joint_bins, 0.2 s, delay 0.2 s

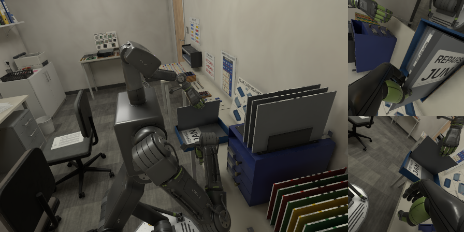R joints 31 22 -58 129 51 -83 -8, 260 37 113, 0 1 -100, 4 100 1, 32, tips 15 23 124, 21 70 126, 4 71 125, -13 71 122, -27 73 109. L joints 52 102 -64 118 108 -45 -95, 379 427 196, 53 28 -80, -4 95 31, 2, tips 15 -38 125, 21 -55 125, 5 -54 125, -12 -56 121, -27 -52 110. Torso joints 446. Base. Camera 59 -716 834, 11 86 -50, 98 -18 -10

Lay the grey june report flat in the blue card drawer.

128 128 128 128 128 128 128 85 128 128 128 128 128 128 128 128 128 128 128 128 128 128 128 128 128 128 128 128 128 128 94 127 137 128 128 118 128 128 119 128 128 121 129 128 115 128 128 128 128 128
